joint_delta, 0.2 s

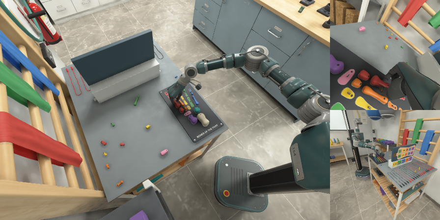R joints 82 58 -97 72 118 -45 -42, 627 -301 836, -2 5 -100, 74 68 2, 3, tips 15 35 124, 15 61 126, 7 45 63, -10 43 56, -22 42 51. Torso joints 642. Base. Camera 568 234 1692, 11 -47 -88, -98 -19 -2

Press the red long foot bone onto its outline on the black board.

R493497503492503502492497t501510497i502488496m500500500r500500500l501499501 B500500500
